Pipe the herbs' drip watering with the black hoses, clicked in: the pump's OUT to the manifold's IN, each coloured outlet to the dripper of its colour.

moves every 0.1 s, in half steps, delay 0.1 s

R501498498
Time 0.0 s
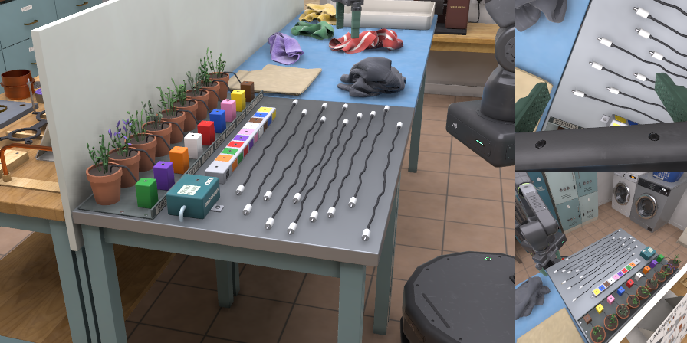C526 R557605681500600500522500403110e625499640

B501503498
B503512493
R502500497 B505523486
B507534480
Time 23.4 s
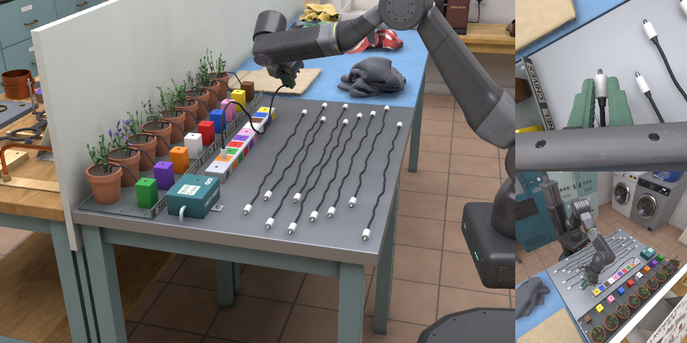C526 R515636669520582553576521438012e578566589

R461462415486520527500
R461466412488520528500
R459468411488520528500
R459472411486520527500
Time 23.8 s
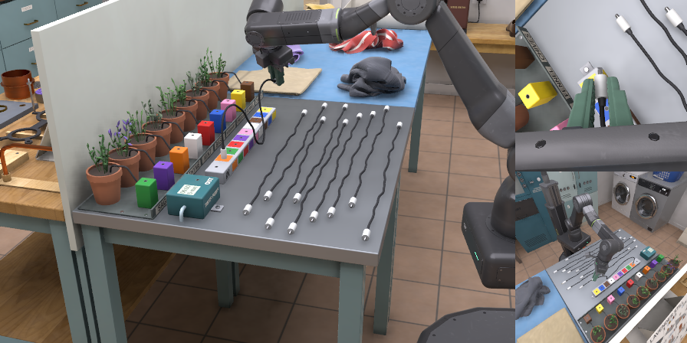C526 R506629651509590542560529425012e580561581

R458476408486520527500
R457480407487520530500
R457482407487518530500
R456486405486518527500
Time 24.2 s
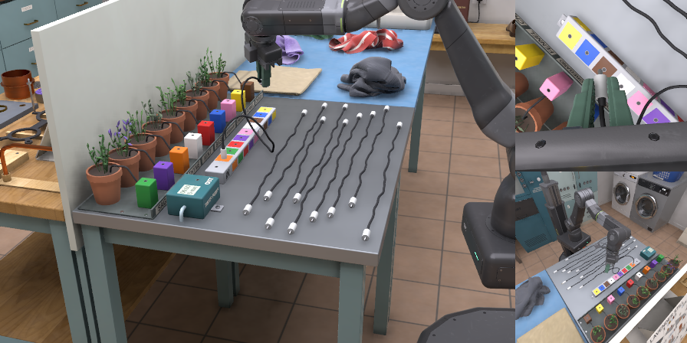C526 R496624631495594533541532415012e583558574

R455488403486520527500
R453490402488520528500
R455492403488520528500
R455492403485518529500
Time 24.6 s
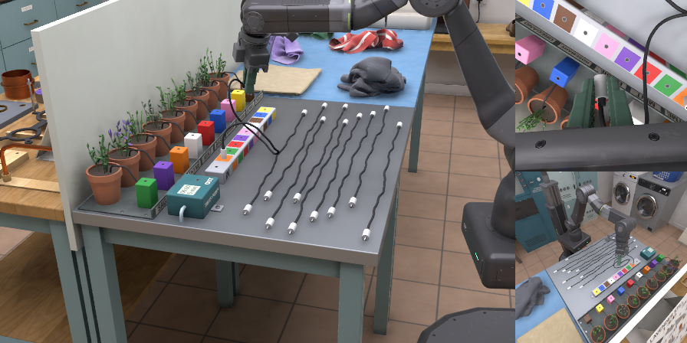C526 R485622607478594525519529406012e585555566

R454490405485518529500
R454490405486520527500
R454490405488520528500
R451496416488520528500
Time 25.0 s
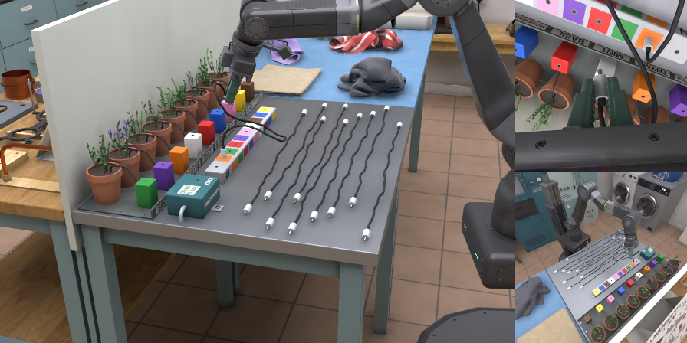C526 R474620586462590520499522402012e586554559

R448508431488518528500
R442526458487518530500
R438540481485520529500
R434554504486520527500
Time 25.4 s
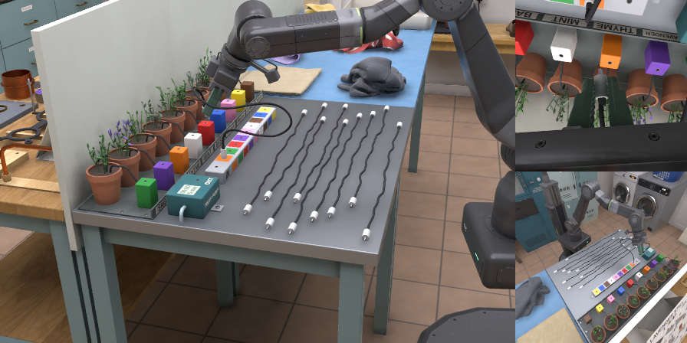C526 R463624576449584519483511402012e582557555

R434562515489518526500
R448556520494512520500
R465540515496506509500
R484520509499502504500
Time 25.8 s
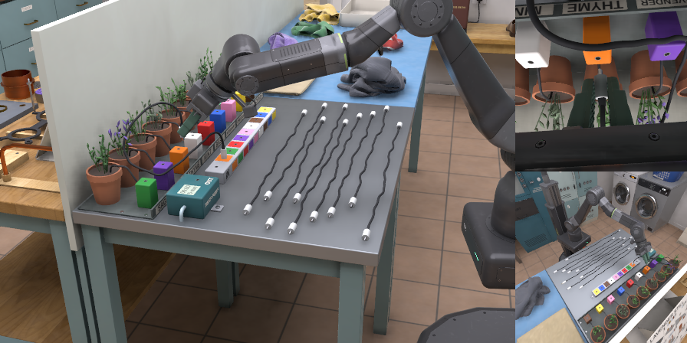C526 R450636578438576519471501404012e573565556

hold
hold
hold
hold
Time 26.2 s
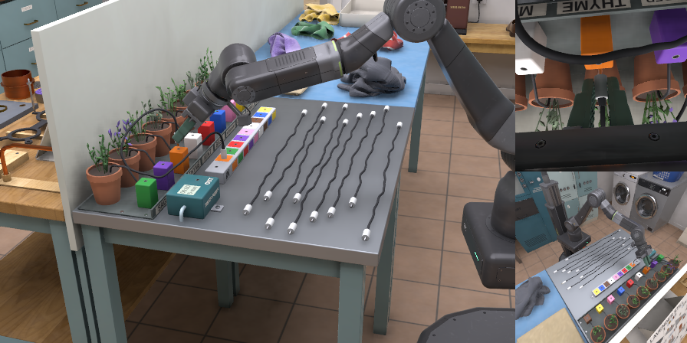C526 R449638579437576519471500404012e572565556

hold
R502498501
R502498504
hold
hold
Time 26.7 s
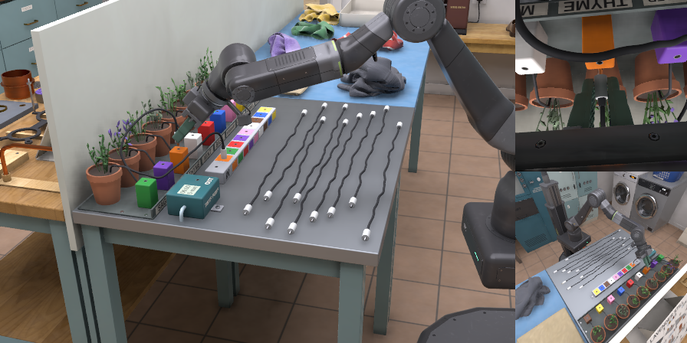C526 R449638579438576520471501404012e572565556

hold
R501504498
R501510498497500501500
R501514498498500499500
R503514499
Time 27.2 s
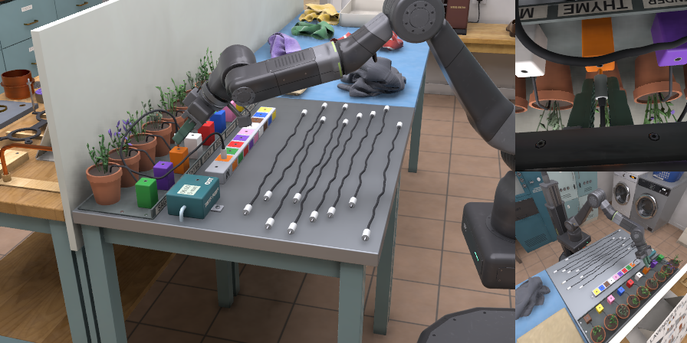C526 R449639579438576519471500404012e572566556

R503522499499500497500
R503532499497500493500
R503544499
R503552499497500491500
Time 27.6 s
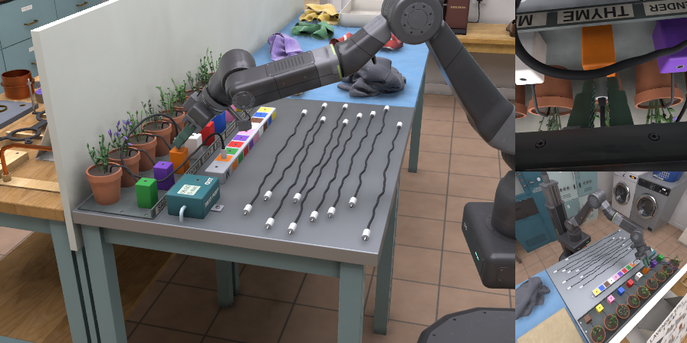C526 R449641579438576519471500404012e570567556

R503546499
R503546499
R504544498
R504538498497500491500
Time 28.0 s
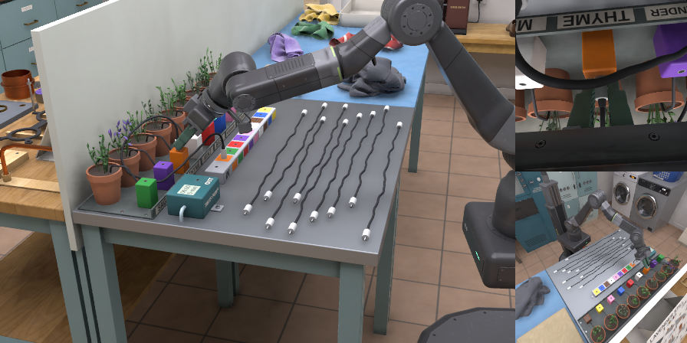C526 R449642579437576519471500404012e570567556

R504518498498500496500
R503498499500502500500
R501494498500502500500
R501492498
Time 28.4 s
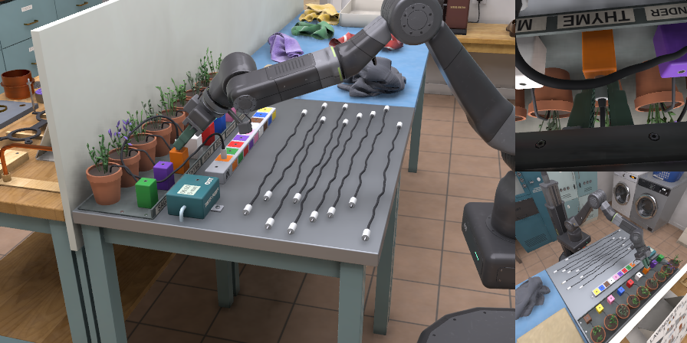C526 R449642579437576520470500404012e571566556

hold
hold
R501492498499498502511
hold
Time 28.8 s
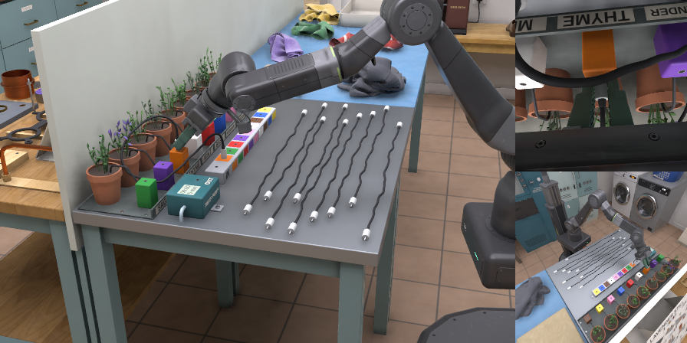C526 R449642579438576519471500404012e571566556

R501492498501500503500
hold
hold
hold
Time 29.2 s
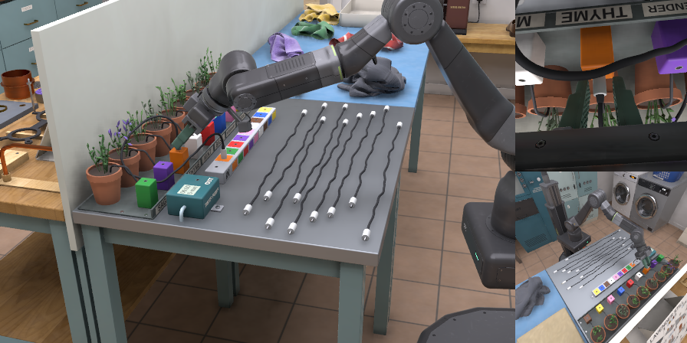C526 R449641579437575519471500404023e571566556

R518484498
R544452492502498497500
R562434491505492489500
R563442500509484480500
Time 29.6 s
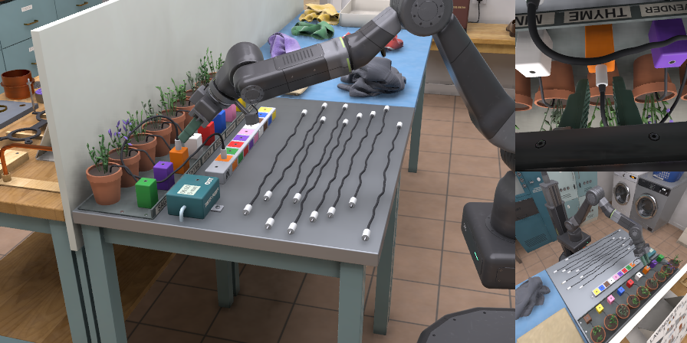C526 R456633578439577519473503404023e579559555

R558454511513480475497
R556460517514478473500
R556466521515478471500
R556476528515478471500
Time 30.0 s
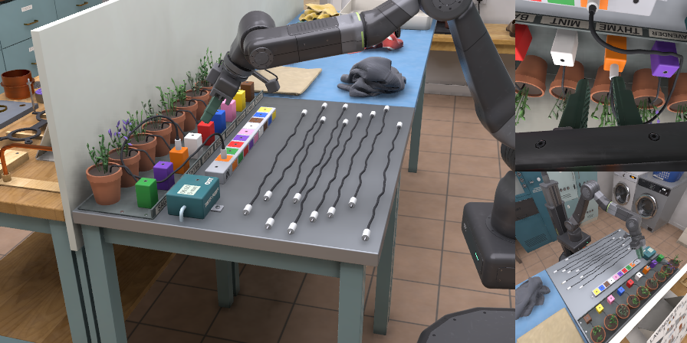C526 R470624582454587519494518402020e586554557

R553490539515478471500
R552500548516480472500
R550506554516480472500
R551510557515478471500
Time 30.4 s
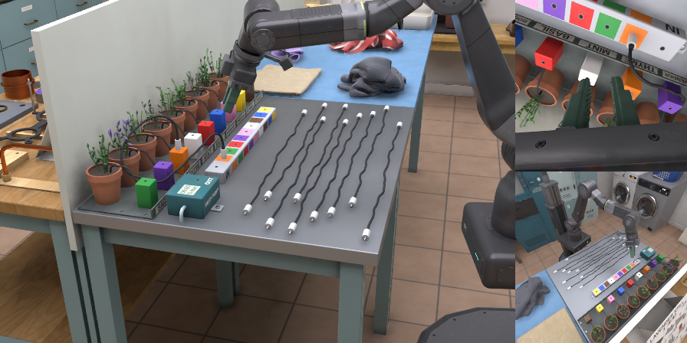C526 R480624591467592523512528405020e588553560

R551512559514478473500
R551512557514480473500
R551510557516480472500
R551510557516478472500
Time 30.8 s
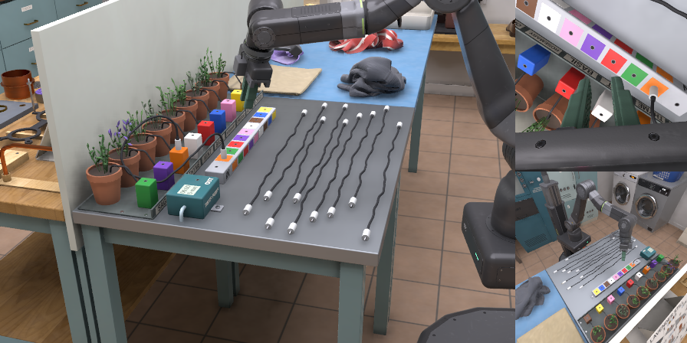C526 R490626604482594529533533412020e588553564

R552510558514478473500
R551510559514480473500
R550508558516480472500
R550510558516478472500
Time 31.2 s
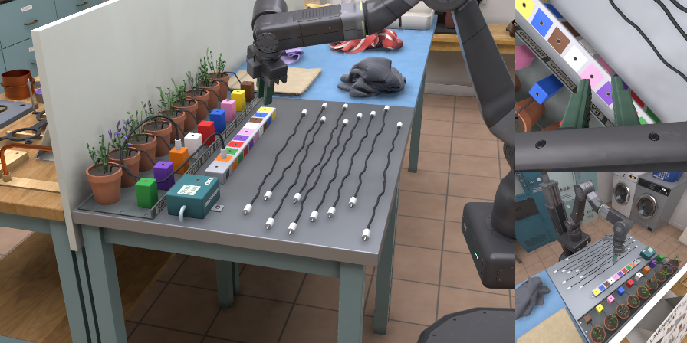C526 R501629616497593537554533423020e588553567

R550508558516478472500
R548510557515478471500
R545512558514478473500
R543516558515480474500
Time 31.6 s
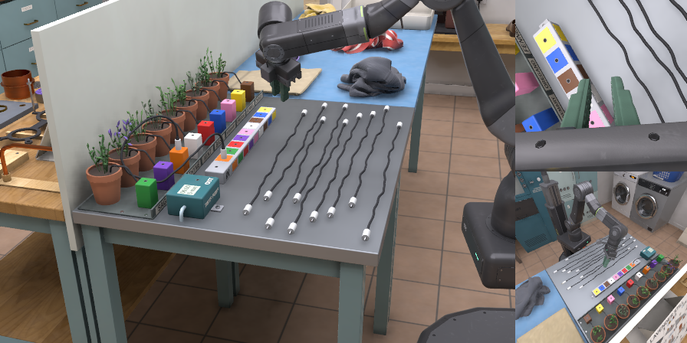C526 R511631630508587548572528437020e589553570

R538520558516480472500
R534524557516478472500
R529530556515478474500
R525534556515478474500
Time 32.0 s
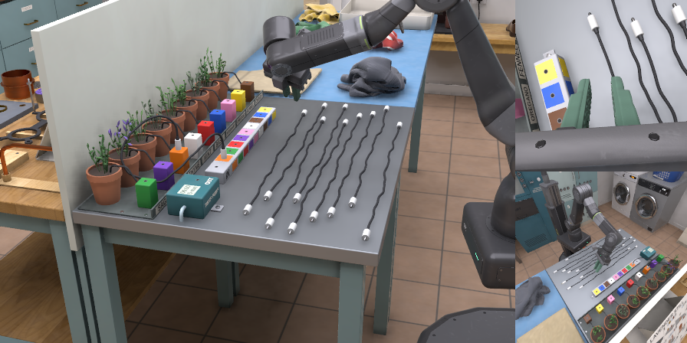C526 R518637642516579560586518453020e586555574

R520538555515478471500
R520538555516478472500
R517540553513482477500
R517538550510486482500
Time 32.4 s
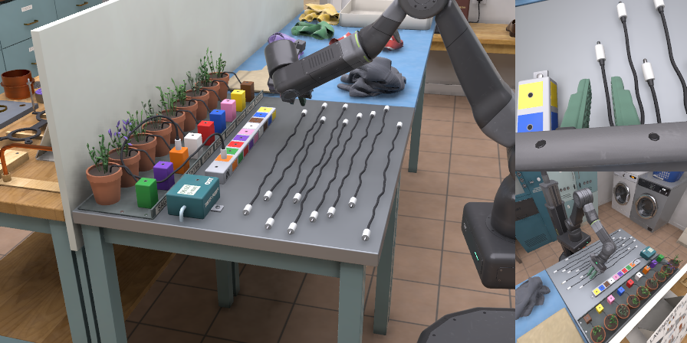C526 R522646655521568570595504468020e581560580

R513528538508490488500
R509512516
R502500501
hold
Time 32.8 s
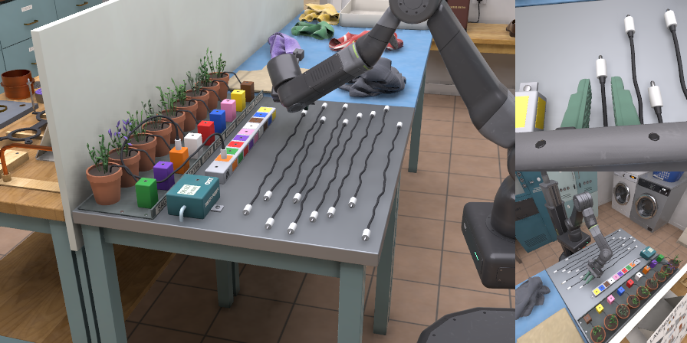C526 R524650660521564574596500472020e579562582

hold
hold
hold
R502498497
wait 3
R510512524500498500500
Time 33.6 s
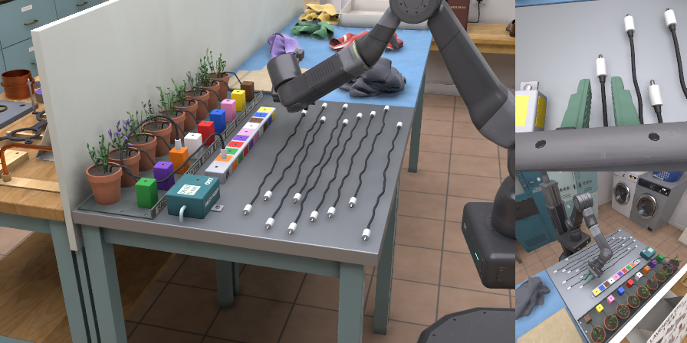C526 R524650659521564574596500472020e580562582

R518528548500496500500
R516534547
R510530531
R505520513
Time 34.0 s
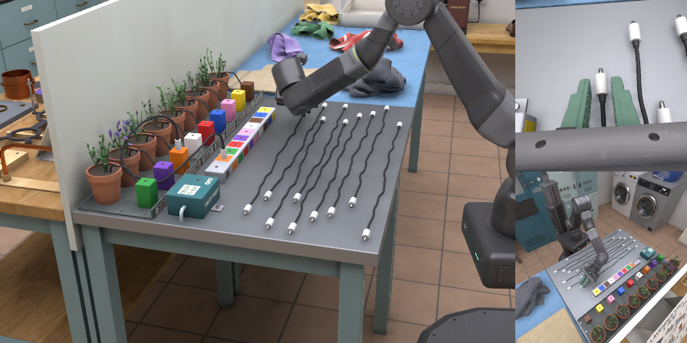C526 R526656669520564574597500474020e578565588

R503510502
hold
hold
R501500498500500500480
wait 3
